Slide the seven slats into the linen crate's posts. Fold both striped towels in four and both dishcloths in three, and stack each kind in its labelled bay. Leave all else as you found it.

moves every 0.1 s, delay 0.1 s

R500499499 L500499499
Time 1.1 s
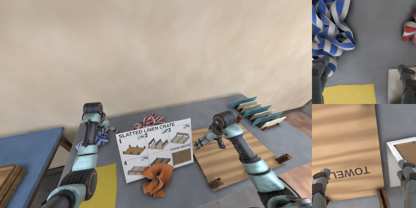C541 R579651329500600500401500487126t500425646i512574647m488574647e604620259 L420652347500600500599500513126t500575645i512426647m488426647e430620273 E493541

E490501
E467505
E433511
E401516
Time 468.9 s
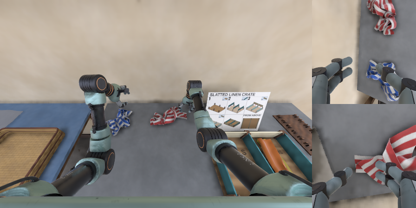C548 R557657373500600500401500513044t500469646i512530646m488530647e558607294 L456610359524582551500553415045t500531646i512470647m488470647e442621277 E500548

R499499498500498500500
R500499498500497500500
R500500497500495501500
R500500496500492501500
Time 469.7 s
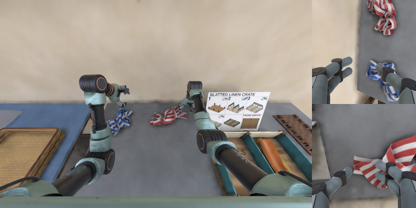C548 R556658372498600500400498497044t500469646i512530646m488530647e559609293 L456610359524582551500553415045t500531646i512470647m488470647e442621277 E500548

R500503496500488501500
R500504496500488501500
R499504496500488502500
R499505496500487502500
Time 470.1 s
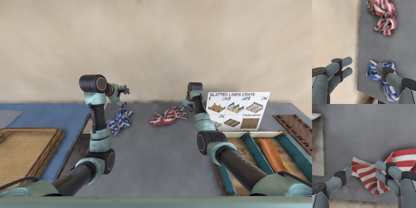C548 R556659370497600498402497479044t500469646i512530646m488530647e559610292 L456610359524582551500553415045t500531646i512470647m488470647e442621277 E500548

R499507496500487501500
R500508496499488501500
R499508496499488501500
R500507497500488501500
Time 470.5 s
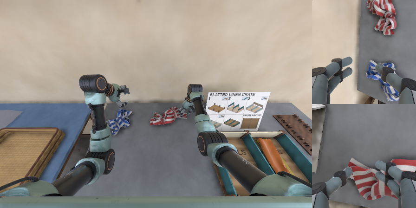C548 R556662369495600497408494461044t500469646i512530646m488530647e559610291 L456610359524582551500553415045t500531646i512470647m488470647e442621277 E500548

R499509497500487501500
R500510498500488501500
R500511498500488501500
R500511499500488501500
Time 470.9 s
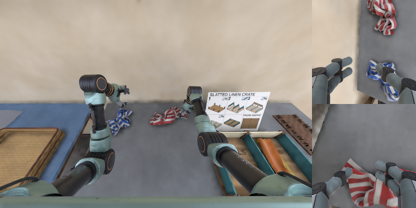C548 R556667368494600495417493445044t500469646i512530646m488530647e560611291 L456610359524582551500553415045t500531646i512470647m488470647e442621277 E500548

R500512499499487502500
R500512499499488502500
R500516499500493501500
R500518499
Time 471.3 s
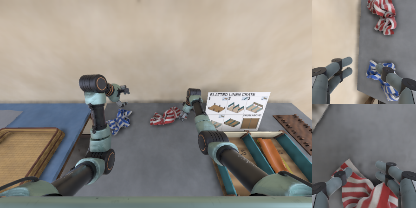C548 R556672368493600493428490431044t500469646i512530646m488530647e560609292 L456610359524582551500553415045t500531646i512470647m488470647e442621277 E500548

R500516499
R500512499
R500507499
hold
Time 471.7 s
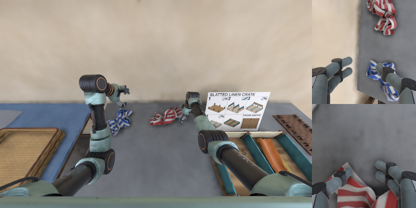C548 R556679368493600493429490430044t500469646i512530646m488530647e560609293 L456610359524582551500553415045t500531646i512470647m488470647e442621277 E500548

hold
R499501497
R499500494500502500500
R498500492500503500500
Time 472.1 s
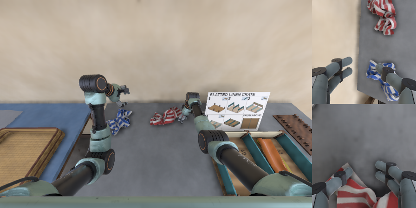C548 R556679368493600493429491430044t500469645i512530646m488530647e560609293 L456610359524582551500553415045t500531646i512470647m488470647e442621277 E500548

R498500491499505500500
R497500491499506501500
R497500492499507501500
R498500493499507501500
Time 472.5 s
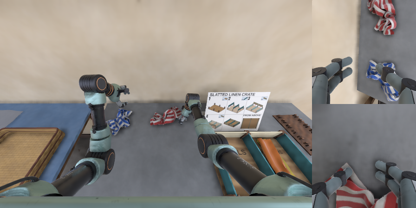C548 R555679365493600494425490435045t500469645i512530646m488530647e560612289 L456610359524582551500553415045t500531646i512470647m488470647e442621277 E500548

R498500494499507501500
R498500494499508501500
R497500494499508501500
R497500495500507501500
